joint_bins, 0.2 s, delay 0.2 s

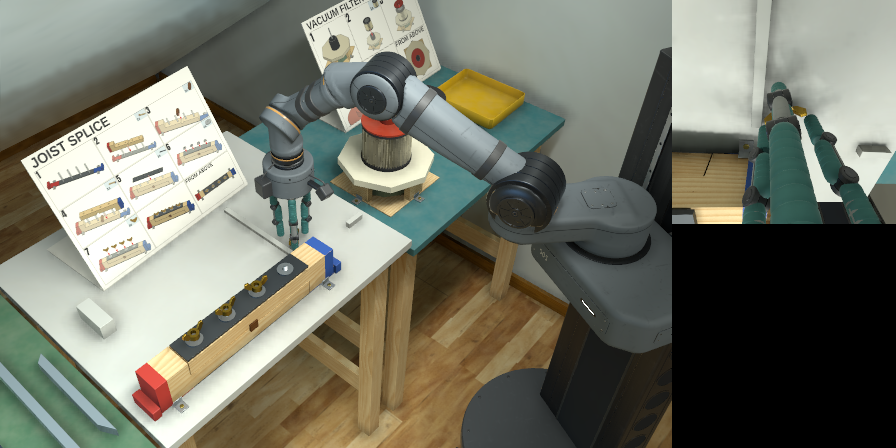R joints 16 33 58 74 -15 57 -51, 506 -393 27, 0 1 -100, -23 -97 0, 44. Torso joints 709. Base. Camera 820 678 1107, -26 -68 -69, -93 37 -1

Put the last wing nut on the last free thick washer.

128 127 129 127 128 128 128 89 128 128 128 128
